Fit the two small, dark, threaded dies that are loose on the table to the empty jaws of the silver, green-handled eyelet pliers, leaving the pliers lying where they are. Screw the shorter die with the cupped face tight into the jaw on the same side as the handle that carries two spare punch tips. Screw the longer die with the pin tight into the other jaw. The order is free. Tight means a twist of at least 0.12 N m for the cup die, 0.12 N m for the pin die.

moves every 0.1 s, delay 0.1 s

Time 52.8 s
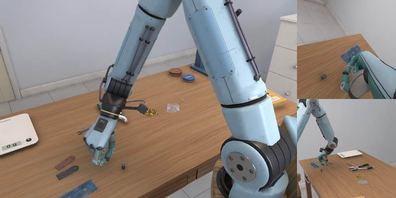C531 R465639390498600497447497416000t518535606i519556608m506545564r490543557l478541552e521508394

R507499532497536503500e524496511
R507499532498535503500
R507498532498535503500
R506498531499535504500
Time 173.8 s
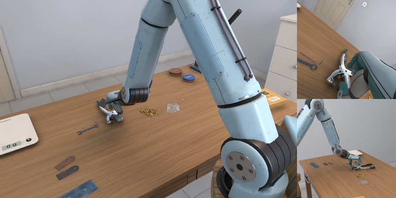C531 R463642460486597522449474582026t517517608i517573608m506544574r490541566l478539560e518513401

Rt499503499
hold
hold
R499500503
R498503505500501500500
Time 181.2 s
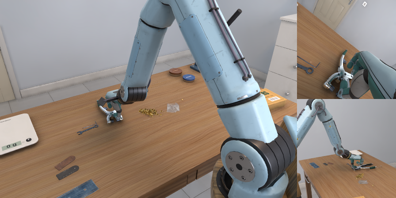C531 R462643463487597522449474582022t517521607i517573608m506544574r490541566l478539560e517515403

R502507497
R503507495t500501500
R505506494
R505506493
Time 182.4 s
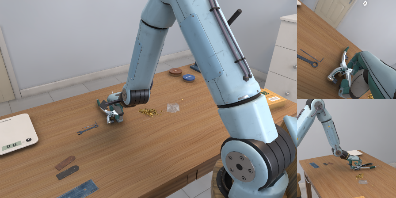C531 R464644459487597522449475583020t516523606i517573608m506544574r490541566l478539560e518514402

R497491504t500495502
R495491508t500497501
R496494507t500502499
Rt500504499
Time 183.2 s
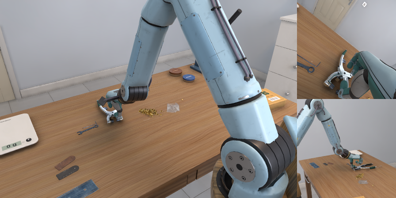C531 R463641462487597522449474582022t516521607i517573608m506544574r490541566l478539560e518513401

R500500501
R498501503
R497504504
R498507503
R500509501
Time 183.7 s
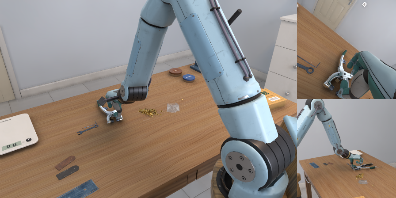C531 R462642462487597522449474582022t517521606i517573608m506544574r490541566l478539560e518514402

R501509500
R501507498
R502506496
R504506494500500501500
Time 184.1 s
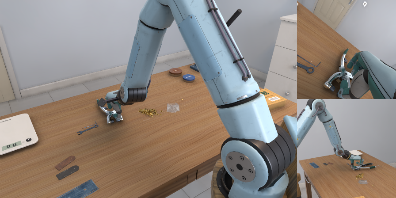C531 R462643463487597522449474582022t517521606i517573608m506544574r490541566l478539560e517515404

R505506493t500499501
R506506492
R505505492
R505505492t500496502
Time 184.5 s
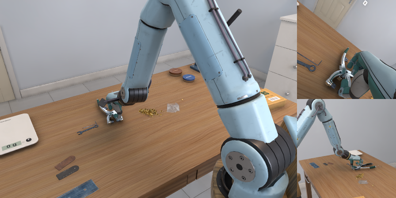C531 R463644461487597521450475583019t516524605i517573608m506544574r490541566l478539560e517515403

R505505492t500495502
R504503493t500494502
R503500495
R502496497t500493503
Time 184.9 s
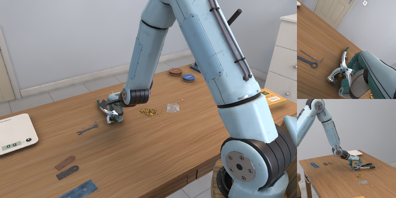C531 R464644460486597521450475583019t516524605i517573608m506544574r490541566l478539560e518514403

R500493499
R498491502t500495502
R496491506
R495494509t501500500
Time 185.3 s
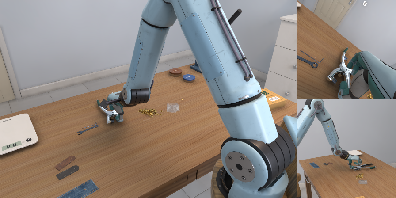C531 R464642459486597521450475583025t516518608i517573608m506544574r490541566l478539560e518513402

R495498510t500503499
R496503508
R497507505t500503499
R499509502
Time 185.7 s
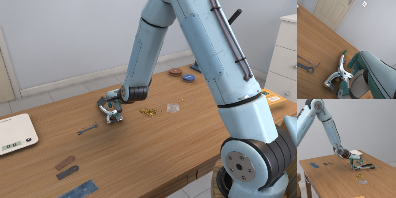C531 R463642462486597522450474582023t516520607i517573608m506544574r490541566l478539560e518514402

R500509500
R501507498
R503506496
R504506494
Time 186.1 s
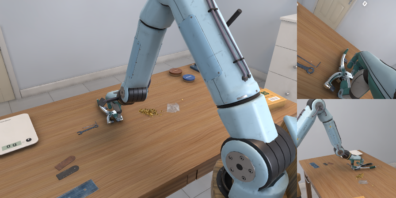C531 R462643463486597521450475583022t516521607i517573608m506544574r490541566l478539560e517515404

R505506493
R505506492t500498500
R505505492
R505505492t500496501
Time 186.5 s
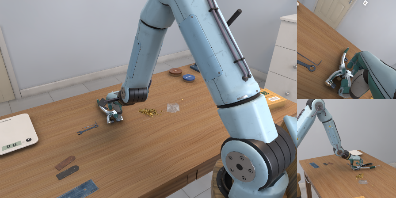C531 R463644462487597521450475583019t517524605i517573608m506544574r490541566l478539560e517514403

R505505492t500495502
R505503493t500494502
R503500495
R502496497t501493503
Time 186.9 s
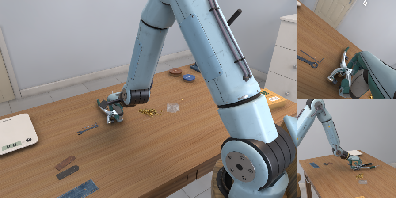C531 R464644460486597521450475583019t516524605i517573608m506544574r490541566l478539560e518514403

R501493499t501493502
R499491503
R496491507t500497501
R495493508t500501500
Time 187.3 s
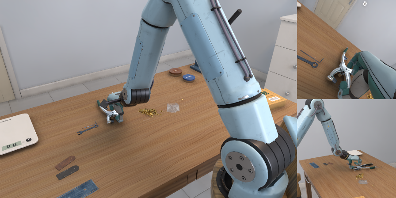C531 R464642459486597521450475583025t517518607i517573608m506544574r490541566l478539560e518513402

Rt499503499
R499497502t499504499
hold
hold
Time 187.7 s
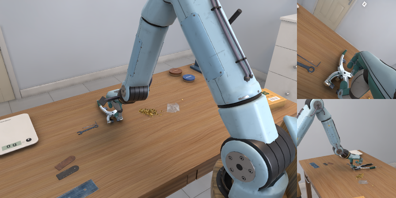C531 R463641461486597522450474582023t516520607i517573608m506544574r490541566l478539560e518513401

hold
R506498495496500497500
R511497492491500494500
R516496488488500492500
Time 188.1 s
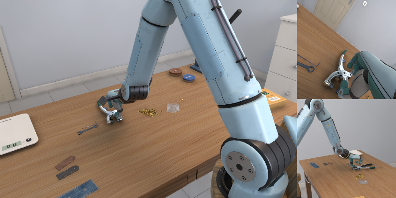C531 R464641461487597520449476583022t516521607i517573608m506544574r490541566l478539560e519513401

R516495488487500492500
R512496490490500494500
R507497494
hold
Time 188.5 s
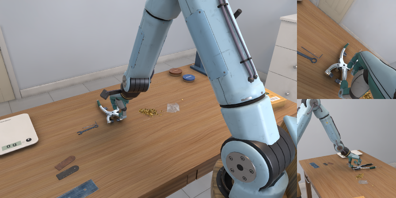C531 R469640457495600507448491585022t516521607i517573608m506544574r490541566l478539560e521509397

hold
hold
hold
R495500505504500502500
R489500510509501505500
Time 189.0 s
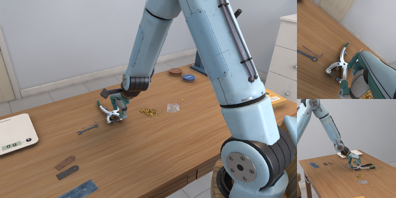C531 R469640457496600506448493585022t516521607i517573608m506544574r490541566l478539560e521509396

R483501514513501507500
R482501514514500508500e491513517
R487503510510500506500
R494505505
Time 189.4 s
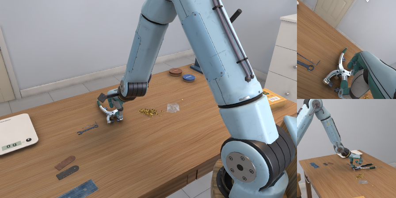C531 R464641462489598519449478583022t516521607i517573608m506544574r490541566l478539560e519512399

R498507501
R500509500501500501500
R500509500
R501508499
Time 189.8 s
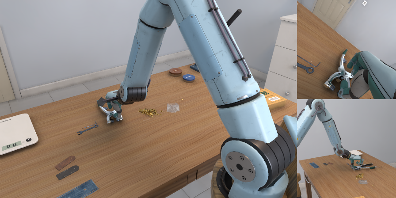C531 R462643463487597522450475583022t516521607i517573608m506544574r490541566l478539560e517514403

R502507497
R504506495t501501500
R505506494
R505506493
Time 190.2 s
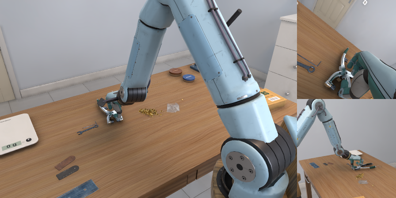C531 R463644462487597521450475583020t516523606i517573608m506544574r490541566l478539560e517515403

R505506492t501497501
R506505491t501495502
R506505491t501494502
R505504492t501493502
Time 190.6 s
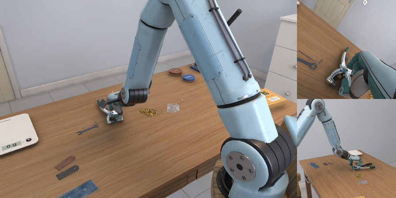C531 R464644460487597521450475583018t517525605i517573608m506544574r490541566l478539560e517514403

R504502494t501492502
R502498496t500492503
R501495499t500492503
R500492500
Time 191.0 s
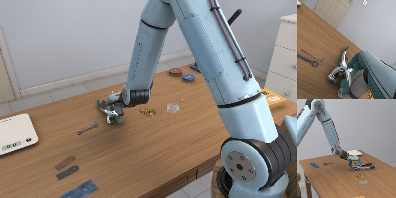C531 R465643459487597521450475583022t517521606i517573608m506544574r490541566l478539560e518514402

Rt500495501
R500494500
R501497500t500502499
Rt499505499
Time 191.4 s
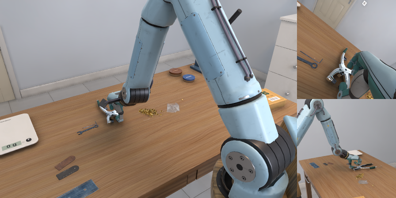C531 R464642459487597522450475583027t517516608i517573608m506544574r490541566l478539560e518513401

hold
hold
R502495500498501499500
R504492500496501498500
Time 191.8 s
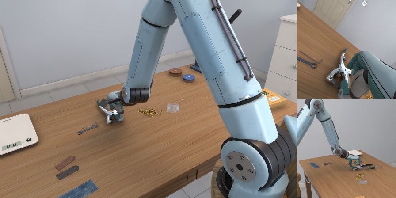C531 R465642459487597522450475583022t516521607i517573608m506544574r490541566l478539560e518513401

R508491501491503495500
R512493501487504492500
R514496501483506490500
R515497501481506490500
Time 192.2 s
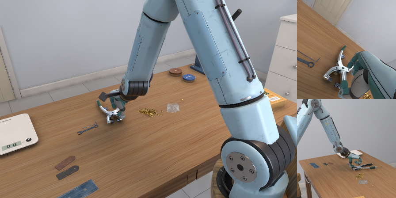C531 R467640459494599512452486587022t516521607i517573608m506544574r490541566l478539560e520510398

R515498501481506491500
R514498501481506491500
R512498501483505492500
R510497501487504494500
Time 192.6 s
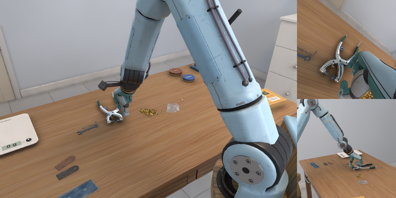C531 R473640459504600491458510590022t516521607i517573608m506544574r490541566l478539560e515509391

R507496501492503496500
hold
hold
hold
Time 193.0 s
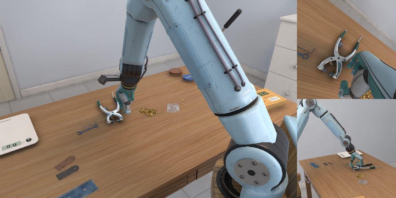C531 R475639459508598482461520590022t516521607i517573608m506544574r490541566l478539560e507512386

hold
R492495497t500498500i500503500
R483490496t499494501i499506500
R469487492502499501500t499491505i499509505
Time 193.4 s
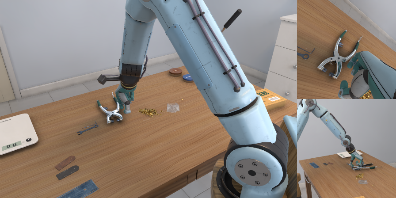C531 R474639459508598481461520590024t516520607i516574608m506544574r490541566l478539560e506512386

R459487490506498503500t499489511i499509510
R452492487510497505500i499508510
R449496486515496507500t499496506i500504506
R448500486517495508500t499499502
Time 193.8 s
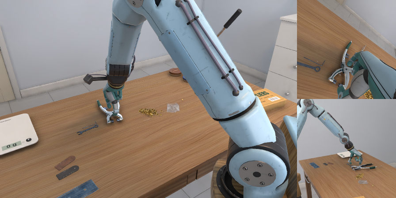C531 R461636456505599488459513590042t515508617i515586619m506544574r490541566l478539560e501513379

R447502485518494509500t500500501
R447503486518494510500e491507502
R450505486517494510500e490510506
R461510489513496508500e488512509
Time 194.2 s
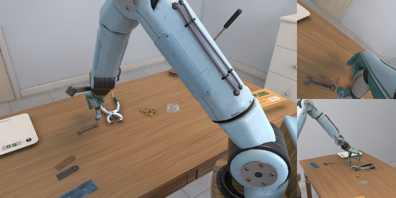C531 R443637453496600508453491588042t515508619i515587620m506544574r490541566l478539560e497515376

R474515492509497505500e488513511
R487513496505499503500e491510509
Re496506507
hold
